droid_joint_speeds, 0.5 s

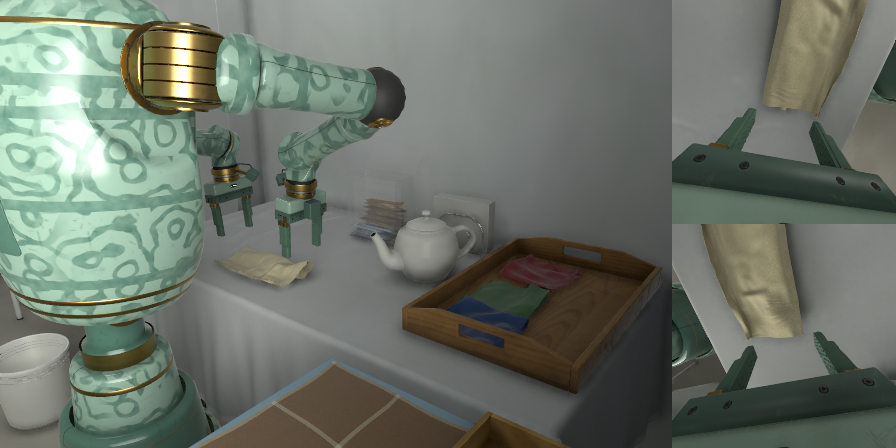R joints 87 18 -113 97 96 -72 13, 415 -43 80, 0 8 -100, 100 0 0, 80. L joints 53 46 -72 109 90 -98 -1, 410 197 79, 1 -8 -100, -100 0 -1, 75. Torso joints 347. Base. Camera -332 -884 495, 68 66 -31, 69 -72 -5

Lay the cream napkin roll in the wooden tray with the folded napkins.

[0.00, -0.02, 0.01, -0.04, 0.03, -0.01, -0.02, 0.27, 0.01, -0.02, 0.00, -0.04, 0.02, -0.01, -0.01, 0.31, 0.000, 0.000, 0.000, 0.000]
